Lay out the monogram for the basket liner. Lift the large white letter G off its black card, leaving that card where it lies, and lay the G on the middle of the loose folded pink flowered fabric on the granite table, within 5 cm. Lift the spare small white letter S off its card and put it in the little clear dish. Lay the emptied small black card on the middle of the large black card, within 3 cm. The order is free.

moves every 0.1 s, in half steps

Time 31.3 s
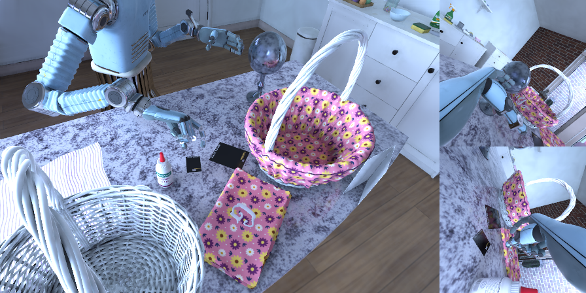C546 R481651392516582445598492517002t524588623i525645628m507569581r490564571l479560563e366633422 L511623510500514401400508501108t516477626i525345627m507345627r489344622l472344603e416657590

R499520502t500499501
R500506500t500501500
Rt501503498
Rt500501499
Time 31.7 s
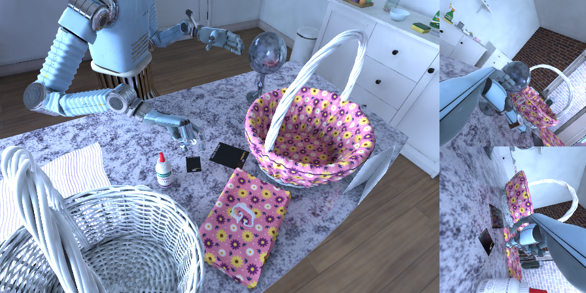C546 R481654392517582445598492518002t524588623i525645628m507569581r490564571l479560563e365634423 L511623510500514401400508501108t516477626i525345627m507345627r489344622l472344603e416656590

Rt500499501
Rt500499501
Rt500499501
R500504500t500503499
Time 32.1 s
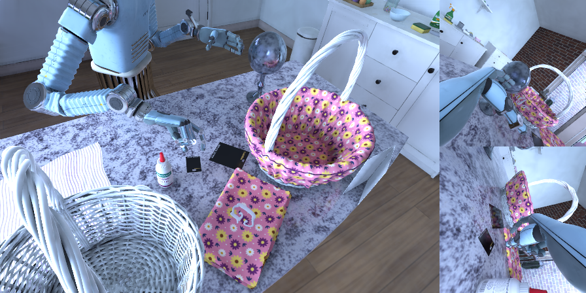C546 R481654392517582445598492518002t524588623i525645628m507569581r490564571l479560563e365634423 L511623510500514401400508501108t516477626i525345627m507345627r489344622l472344603e416656590

R500528500t500503499
R497552501498500499500t500502499e497520527
R497556501e497522528
R499550502t500499501e499516521
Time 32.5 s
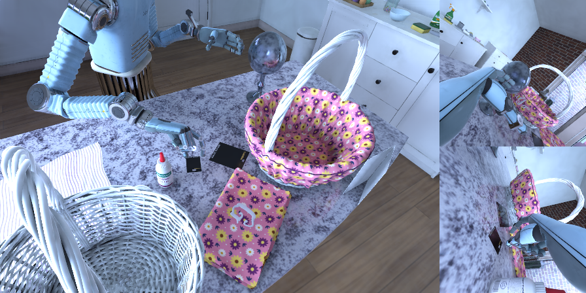C546 R481663392517581444598492518000t524590622i525645628m507569581r490564571l479560563e365637427 L511623510500514401400508501108t516477626i525345627m507345627r489344622l472344603e416656590

R500538500e500510513
R500528500
R498520499t500499501
R500514500
